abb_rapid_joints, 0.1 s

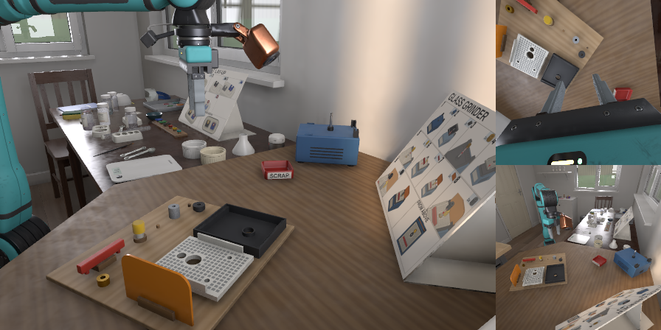R joints 1 -3 93 0 90 -31, 620 -11 257, -1 0 -100, -50 87 0, 53. Base. Camera 884 -707 414, -21 91 -36, 98 22 0
MoveAbsJ [1.1,-3.4,93.3,-0.1,90.3,-30.9], vmax, fine, tool0;
g_MoveTo 52.8;
Set_base [0.0,0.0,0.0];

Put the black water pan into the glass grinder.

MoveAbsJ [3.1,-2.1,99.1,0.2,82.8,-51.9], vmax, fine, tool0;
g_MoveTo 40.8;
Set_base [0.1,-0.2,0.0];
